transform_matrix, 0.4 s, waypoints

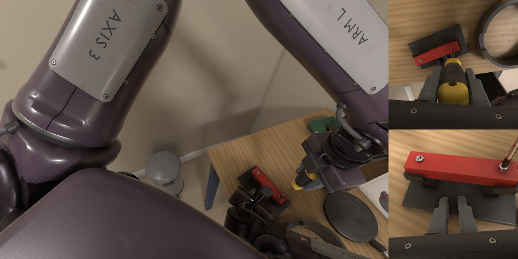R 385 -12 884, 73 -7 -68, -10 -100 0, 13. L 406 -76 1082, 1 0 -100, -73 -69 -1, 32. Base. Camera 111 43 1508, 48 35 -80, 60 -80 0
right matrix: 0.675 -0.098 0.732 0.385 -0.070 -0.995 -0.069 -0.012 0.735 -0.005 -0.678 0.884; gripper: 0.013
left matrix: 0.688 -0.725 0.007 0.406 -0.725 -0.688 0.003 -0.076 0.002 -0.007 -1.000 1.082; gripper: 0.032
base: 0.000 0.000 0.000

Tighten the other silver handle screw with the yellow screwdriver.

right matrix: 0.685 -0.096 0.722 0.385 -0.069 -0.995 -0.067 -0.013 0.725 -0.004 -0.689 0.877
left matrix: -0.103 -0.995 0.012 0.404 -0.995 0.103 0.000 -0.076 -0.002 -0.012 -1.000 1.078; gripper: 0.000
